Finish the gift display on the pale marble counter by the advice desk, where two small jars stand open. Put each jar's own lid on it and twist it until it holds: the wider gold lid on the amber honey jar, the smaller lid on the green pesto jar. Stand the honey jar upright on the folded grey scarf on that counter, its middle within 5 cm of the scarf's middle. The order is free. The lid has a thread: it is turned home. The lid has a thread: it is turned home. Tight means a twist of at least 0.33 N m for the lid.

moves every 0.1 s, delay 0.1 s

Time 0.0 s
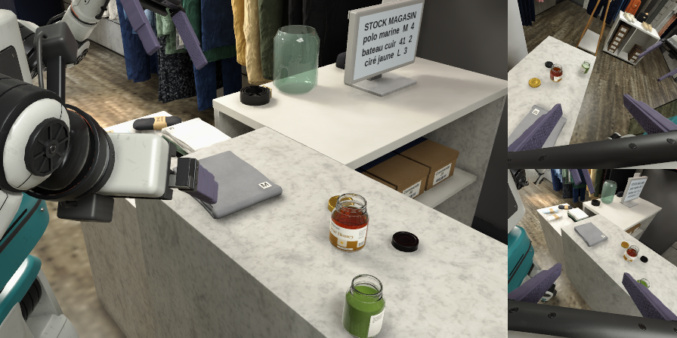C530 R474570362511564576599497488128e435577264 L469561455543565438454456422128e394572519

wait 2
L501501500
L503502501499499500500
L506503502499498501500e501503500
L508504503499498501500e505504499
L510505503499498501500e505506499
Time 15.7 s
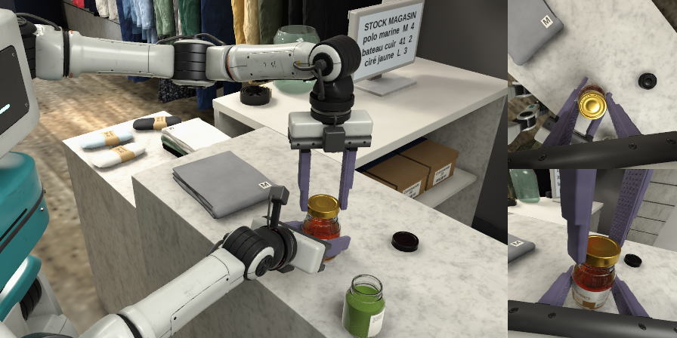C530 R537639432555543572579500439068e448607329 L532620426500600500600500508058e473568469

L500506500
L500504500
hold
hold
L501501500500514500500
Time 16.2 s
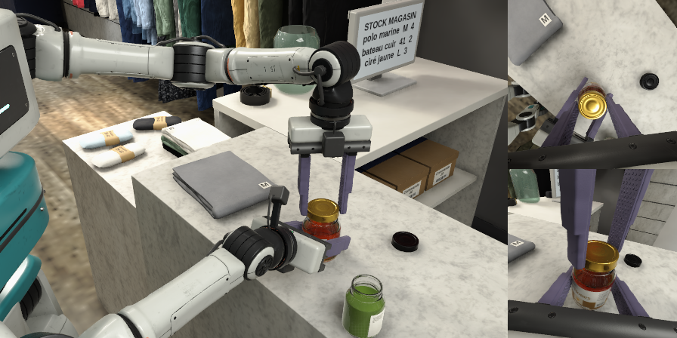C530 R537639432555543572579500439068e448607329 L532621426500600500600500508058e473569469

L501501500500530500500
L501501500500542500500
L500501500500549500500
L500501500500551500500
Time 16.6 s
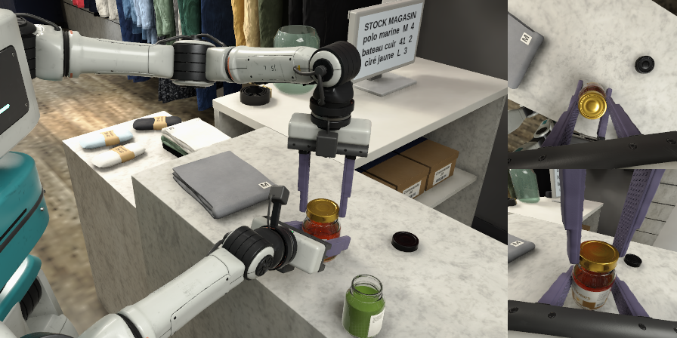C530 R537639432555543572579500439068e447607329 L532622426500600500591500459058e473567470

L500501500500552500500
L500501500500553500500
L500501500500553500500
L500501501500552500500
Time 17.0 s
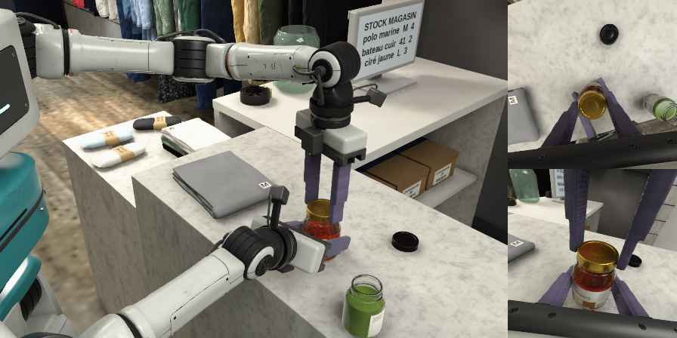C530 R537639432555543572579500439068e447607329 L532622426500600500534500406058e473565471

L500501501500552500500
L500501501500553500500
L500501501500553500500
L500501501500552500500
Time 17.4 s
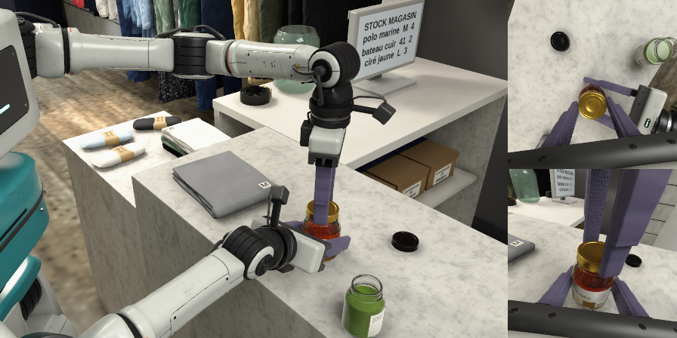C530 R537639432555543572579500439068e447607329 L532622425500600500456500410058e473564471

L500501501500552500500
L500501501501553500500
L500502501501553500500
L501501501500552500500
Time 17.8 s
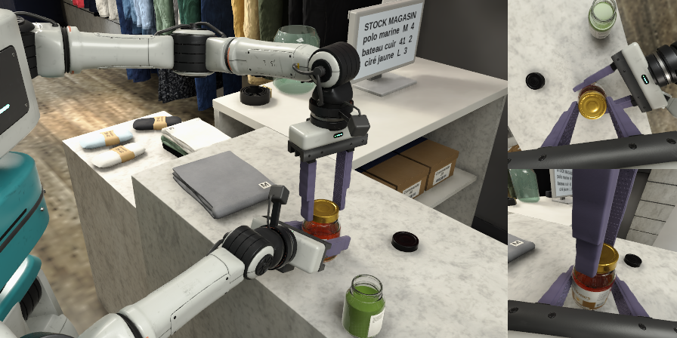C530 R537639432555543572579500439068e447607329 L532622425500600500405500469058e473563472

L501501501500552500500
L501501501500552500500
L501501501500552499500
L501501501500553499500
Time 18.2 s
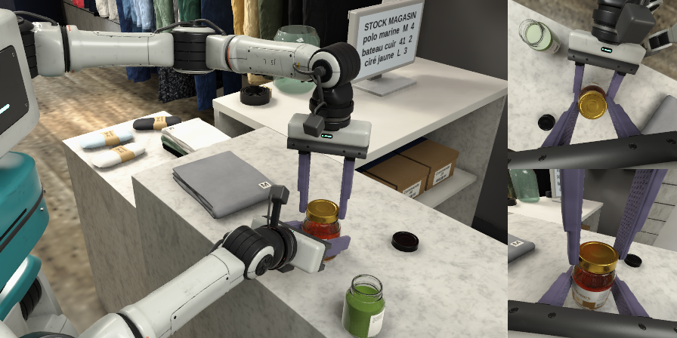C530 R537639432555543572579500439068e448607329 L532622425500600499412500547058e473561472

L501502501501553500500
L501502501501552500500
L501502501500551499500
L501501501500543499500
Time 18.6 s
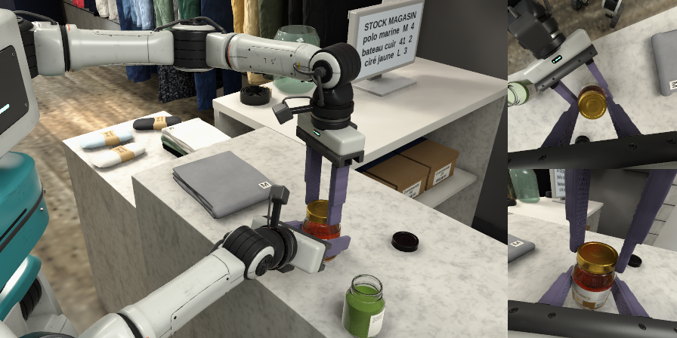C530 R537639432555543572579500439068e447607330 L532622426500600500471500596058e473560472

L501501501500533500500
L501501500500519500500
L500501500501508500490
L500501501501503500490
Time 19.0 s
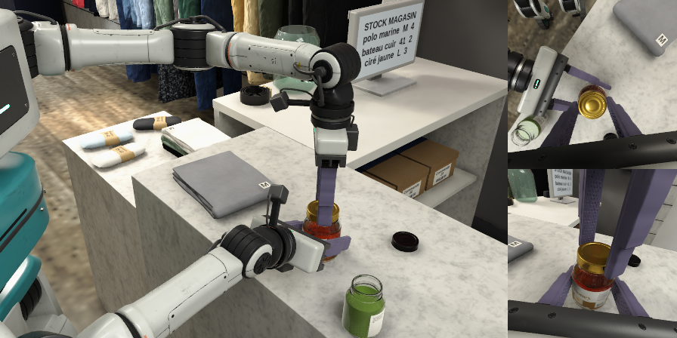C530 R537639432556543571578500438068e447608330 L532622426500600499509501600059e473560472

L500501501500502500490
hold
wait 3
R499500500500498500536
hold
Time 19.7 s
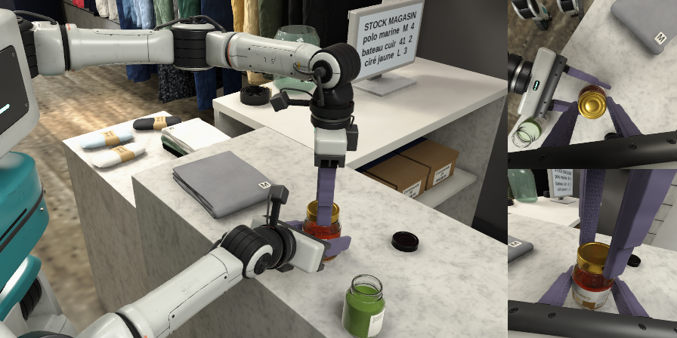C530 R537639432556543571578500438068e447607330 L532622426500600499509501600059e473560472

hold
hold
L500501500
hold
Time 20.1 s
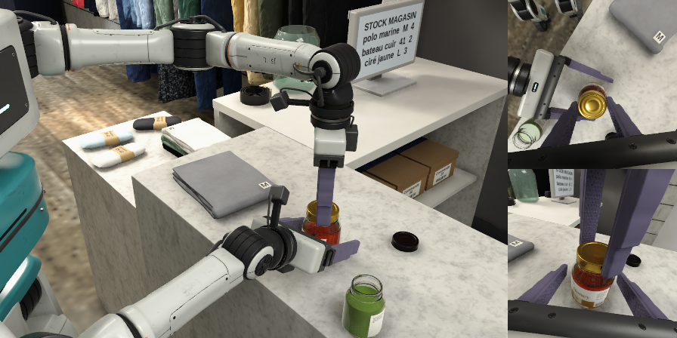C530 R537639432555543572579500439104e447607329 L532622426500600500511500599059e473560472

R496497496
R490491489
R484485481 L500495500
R479481473 L499483501
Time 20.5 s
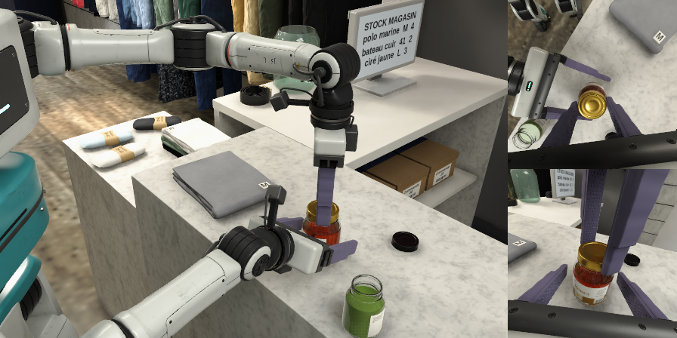C530 R534636428555543572579500439104e445610323 L532622426500600500511500599059e473560472

R475478468 L494470506500497499500
R472475466 L483463517500493499500
R474478470 L473469529500490500500
R480483477 L465482537500489501500
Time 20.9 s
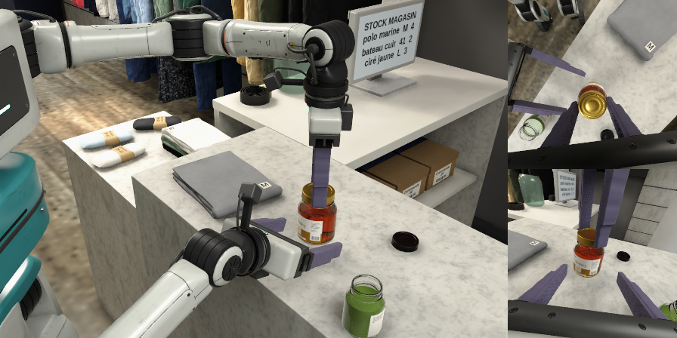C530 R523626414555543572579500439104e438614307 L527610431501600500504500600059e469555482

R488489486 L461493542500489501500
R495495494 L460497544500489501500
L460498544499489501500
L461499545500489501500
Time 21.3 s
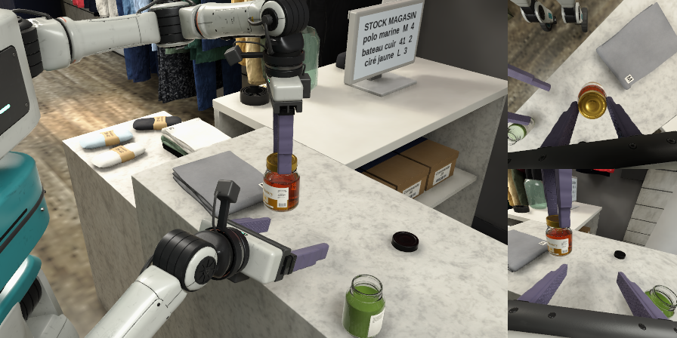C530 R519622408555543572579500439104e436614303 L510608449501600500487500599059e453556502

L462498545500489501500
L462499546500489501500
L464501544500489501500
L467503541500490501500
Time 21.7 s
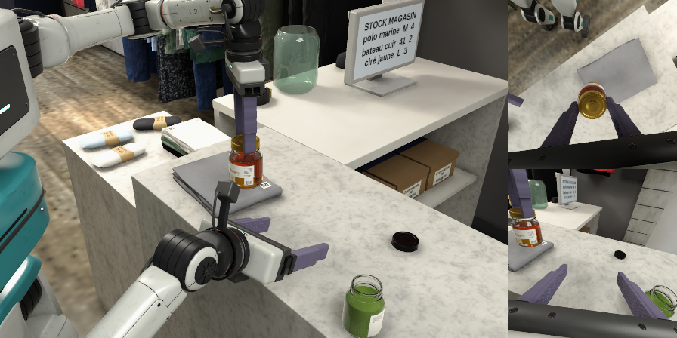C530 R519622408555543572579500439104e436614303 L493608469501600500471500596059e431555516

L474507533500492501500
L483511522500494500500
L490512513501496500500
L495511506
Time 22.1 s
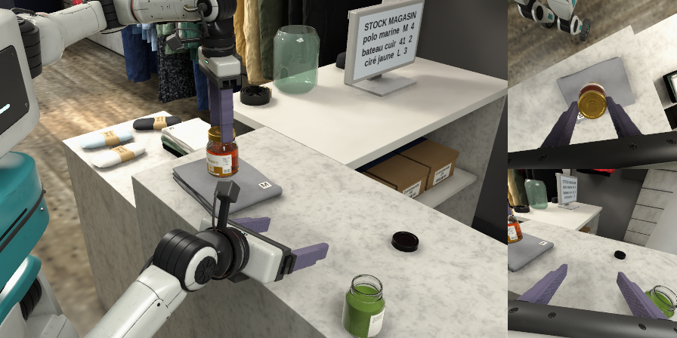C530 R519622408555543572579500439104e436614303 L482612482501600500460501592059e417554520

L498509502
L499508501
L500505500
hold
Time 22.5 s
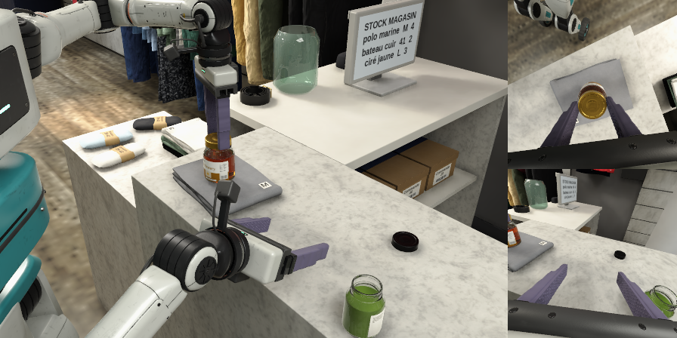C530 R519622408555543572579500439104e436614303 L481616483501600500460500591059e416554520

hold
L500499500
hold
hold
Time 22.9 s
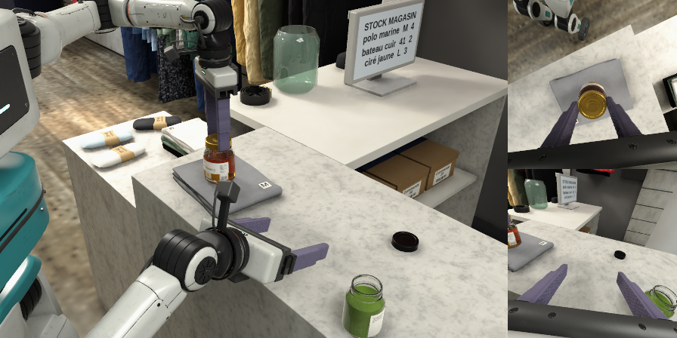C530 R519622408555543572579500439104e436614303 L481616483500600500460500591059e416554520

hold
L500500500500500500535
hold
hold
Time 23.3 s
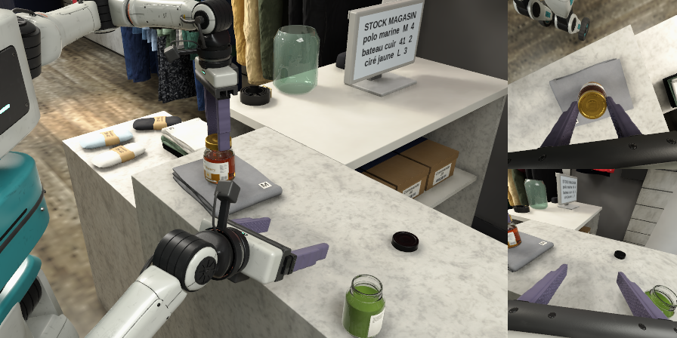C530 R519622408555543572579500439104e436614303 L481616483500600500460500591059e416554520

hold
hold
hold
R500500499 L500499500
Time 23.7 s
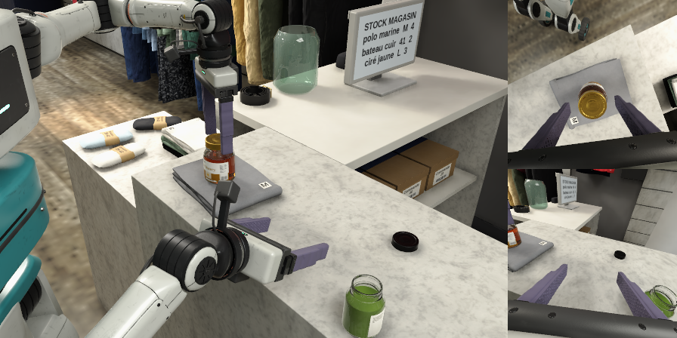C530 R519622408555543572579500439104e436614303 L482616483500600500460500591094e416554520

R501495490 L500487499499497500500
R503489478 L502473498499492499500
R506484467 L515470492498480495500
R508484460 L532476484495467492500
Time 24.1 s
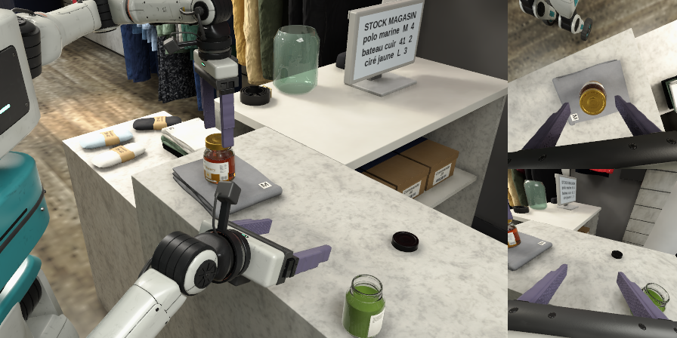C530 R520619402555543572579500439104e436611296 L483609482502600499451502587094e418554520

R509491455500502500500 L545490477493460491500
R509500453500505500500 L552504474492458491500
R510508453500508500500 L554510472490458492500
R511513454500509500500 L553511471488459492500
